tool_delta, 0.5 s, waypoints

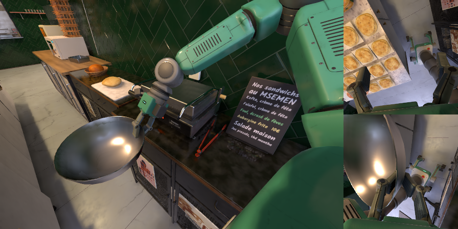R -109 298 297, -48 79 -37, 62 61 49, 3. L -468 214 84, 0 100 0, 81 0 59, 116. Base. Head -36 36. Camera 1428, 0 59 81, 100 0 0

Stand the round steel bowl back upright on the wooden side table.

R494500497501500500497 L494502497500500500500 B401525402
